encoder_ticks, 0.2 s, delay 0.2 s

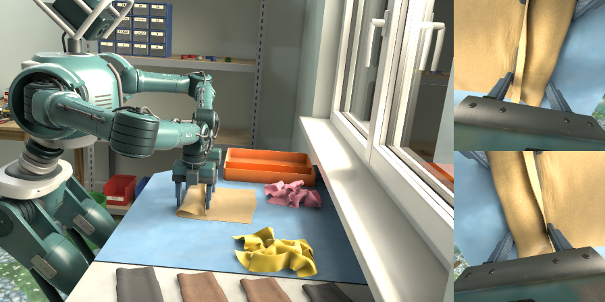R joints 88 37 -102 114 84 -73 -12, 391 -93 757, 1 11 -99, 100 0 1, 69. L joints 88 26 -101 108 85 -73 -7, 394 36 757, 1 -11 -99, -100 0 -1, 69. Torso joints 262. Base. Camera 541 -1229 1242, -6 96 -28, 100 7 6
3049,2466,892,3345,3005,1218,1910,69,3050,2344,894,3278,3014,1220,1964,69,262,0,0,2048

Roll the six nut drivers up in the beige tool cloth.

3049,2466,892,3345,3005,1218,1910,59,3051,2345,895,3282,3014,1219,1966,59,262,0,0,2048
